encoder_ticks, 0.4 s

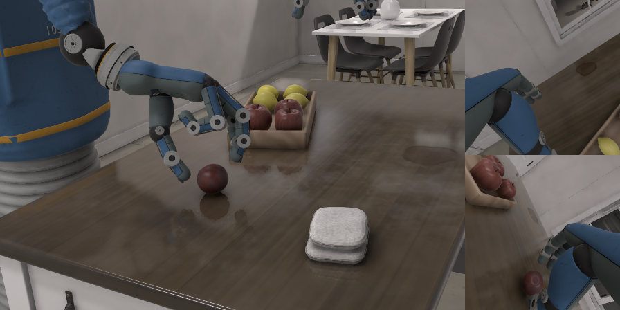R joints 128 6 -2 105 -30 37 -18, 809 -288 65, 45 -18 -87, 75 61 26, 78, tips 27 23 198, 42 126 200, 11 126 199, -18 64 106. L joints 134 37 39 90 98 43 -132, 813 325 261, 0 0 -100, -100 0 0, 154, tips 27 17 196, 37 -167 198, 7 -168 200, -22 -169 194. Torso joints 330. Camera 1364 -1111 429, -49 80 -34, 86 50 -6
3504,2117,2021,3248,1711,2466,1838,78,27,23,198,42,126,200,11,126,199,-18,64,106,3575,2466,2492,3076,3158,2541,544,154,27,17,196,37,-167,198,7,-168,200,-22,-169,194,330

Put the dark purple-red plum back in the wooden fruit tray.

3453,2091,1978,3253,1645,2605,1717,77,27,23,198,42,126,200,11,126,199,-19,64,106,3575,2466,2492,3076,3158,2541,544,154,27,17,196,37,-167,198,7,-168,200,-22,-169,194,330
